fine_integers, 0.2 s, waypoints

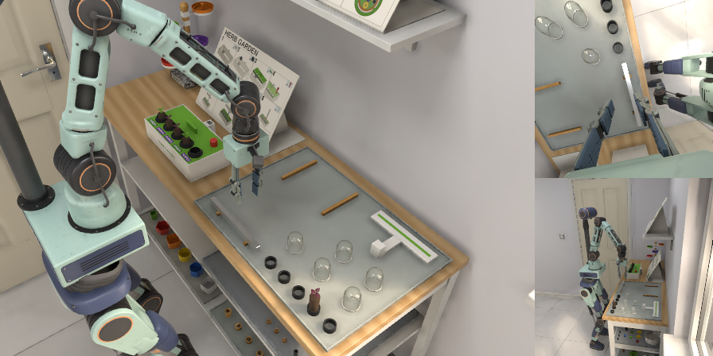R 365 -148 164, -1 1 -100, -100 0 1, 46. Base. Camera -151 -935 1058, 44 60 -67, 80 -60 0
36507,-14823,16427,-22152,22220,250,4561,0,0,0

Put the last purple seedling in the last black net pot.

36194,-20297,16099,-22146,22219,109,4562,-20,-1,0
